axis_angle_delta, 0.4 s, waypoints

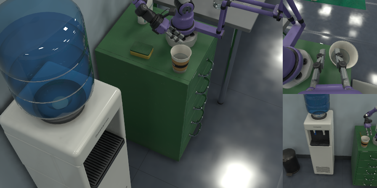R 142 46 237, -16 79 -59, 97 25 7, 22. Camera 1262 459 1432, -52 -29 -80, -45 89 -2

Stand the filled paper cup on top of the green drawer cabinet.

position: 0.4 -1.4 2.3; rotation: -0.92 -0.35 -0.18 12.6
